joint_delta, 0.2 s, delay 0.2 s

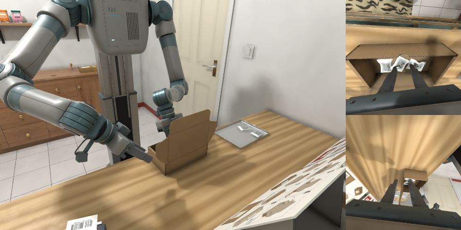R joints 49 38 -58 77 98 -69 -71, 627 -160 153, -4 67 -74, -100 -6 0, 40. L joints 18 8 -47 99 -5 -91 58, 554 46 35, 47 8 -88, -18 98 -1, 44. Torso joints 903. Base. Camera 1107 -373 567, -74 50 -45, 55 83 2

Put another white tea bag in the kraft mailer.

R500500500501500500501500 L512525538651523344496500 B500500500
